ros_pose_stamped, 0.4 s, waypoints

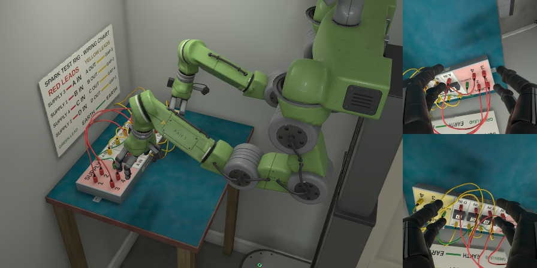R 529 -108 165, 22 8 -97, -30 95 1, 90, tips 18 -53 147, 18 53 146, -18 53 147, -18 -53 147. L 533 175 164, 22 -8 -97, 38 93 1, 89, tips 18 53 147, 18 -53 147, -18 -52 147, -18 52 146. Base. Camera 20 1010 1092, 26 -72 -64, -93 -36 2
right_pose: {position: {x: 0.5286, y: -0.1078, z: 0.1650}, orientation: {x: -0.149, y: 0.982, z: 0.022, w: 0.118}}
right_gripper: {position: 0.0899}
right_thumb: {thumb_x: 0.0184, thumb_y: -0.0530, thumb_z: 0.1467}
right_index: {index_x: 0.0184, index_y: 0.0529, index_z: 0.1465}
right_middle: {middle_x: -0.0184, middle_y: 0.0529, middle_z: 0.1466}
right_ring: {ring_x: -0.0184, ring_y: -0.0528, ring_z: 0.1467}
left_pose: {position: {x: 0.5335, y: 0.1745, z: 0.1643}, orientation: {x: 0.192, y: 0.974, z: -0.019, w: 0.118}}
left_gripper: {position: 0.0893}
left_thumb: {thumb_x: 0.0184, thumb_y: 0.0528, thumb_z: 0.1465}
left_index: {index_x: 0.0184, index_y: -0.0525, index_z: 0.1469}
left_middle: {middle_x: -0.0184, middle_y: -0.0523, middle_z: 0.1470}
left_ring: {ring_x: -0.0184, ring_y: 0.0524, ring_z: 0.1465}
base: {forward: 0.0000, left: 0.0000, turn_left: 0.000}

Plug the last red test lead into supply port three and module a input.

right_pose: {position: {x: 0.5070, y: -0.1596, z: 0.1677}, orientation: {x: -0.148, y: 0.984, z: 0.017, w: 0.099}}
right_gripper: {position: 0.0904}
right_thumb: {thumb_x: 0.0184, thumb_y: -0.0534, thumb_z: 0.1467}
right_index: {index_x: 0.0184, index_y: 0.0532, index_z: 0.1464}
right_middle: {middle_x: -0.0184, middle_y: 0.0532, middle_z: 0.1466}
right_ring: {ring_x: -0.0184, ring_y: -0.0531, ring_z: 0.1467}
left_pose: {position: {x: 0.5103, y: 0.1658, z: 0.1681}, orientation: {x: 0.175, y: 0.975, z: -0.026, w: 0.134}}
left_gripper: {position: 0.0898}
left_thumb: {thumb_x: 0.0184, thumb_y: 0.0529, thumb_z: 0.1465}
left_index: {index_x: 0.0184, index_y: -0.0529, index_z: 0.1469}
left_middle: {middle_x: -0.0184, middle_y: -0.0527, middle_z: 0.1469}
left_ring: {ring_x: -0.0184, ring_y: 0.0527, ring_z: 0.1465}
base: {forward: -0.0003, left: 0.0001, turn_left: 0.000}
